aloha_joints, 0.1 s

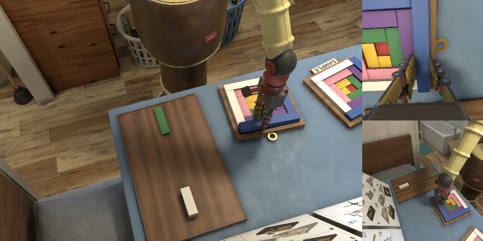R joints 11 33 35 83 -6 29 -69, 598 -119 61, -2 -5 -100, 89 -45 0, 29. Torso joints 402. Camera 966 -683 1046, -46 30 -84, 62 78 -6
[0.185, 0.572, 0.618, 1.455, -0.103, 0.505, -1.201, 0.22, 0.402]

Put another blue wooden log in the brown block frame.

[0.188, 0.574, 0.620, 1.455, -0.087, 0.497, -1.218, 0.16, 0.402]
